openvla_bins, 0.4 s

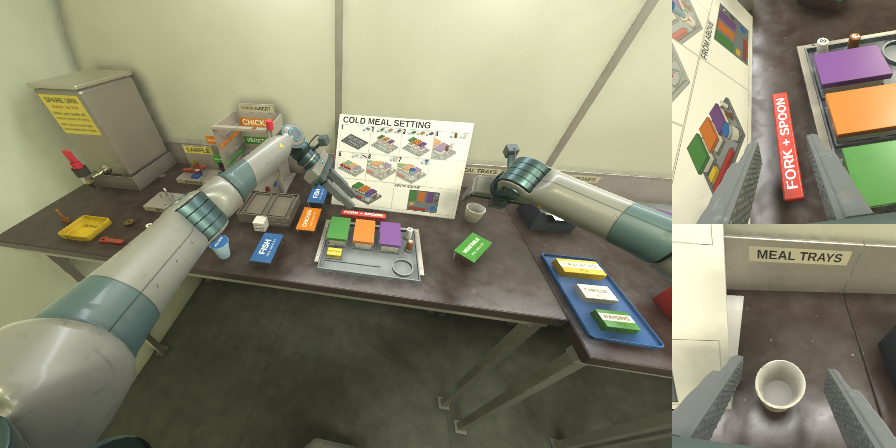R 451 -75 766, 24 7 97, 94 22 -25, 82. L 48 -80 799, 70 61 38, -18 66 -73, 47. Base. Camera 543, 0 -74 -67

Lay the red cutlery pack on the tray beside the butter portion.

128 128 128 128 128 128 164 158 147 138 128 125 126 67 128 128 128
